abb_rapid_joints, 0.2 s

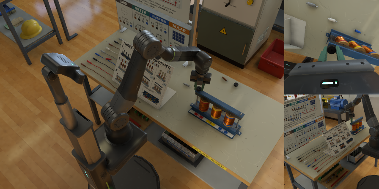R joints 17 37 80 0 63 137, 537 -212 189, 0 0 -100, 44 -90 0, 28. Torso joints 528. Base. Camera -432 -712 1437, 45 45 -77, 66 -75 -5
MoveAbsJ [16.7,37.0,80.1,-0.2,62.9,137.4], vmax, fine, tool0;
g_MoveTo 27.7;
Set_torso [528.0];
Set_base [0.0,0.0,0.0];

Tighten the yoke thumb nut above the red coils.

MoveAbsJ [16.6,37.0,80.1,-0.1,63.0,137.9], vmax, fine, tool0;
g_MoveTo 41.7;
Set_base [0.1,-0.1,0.0];
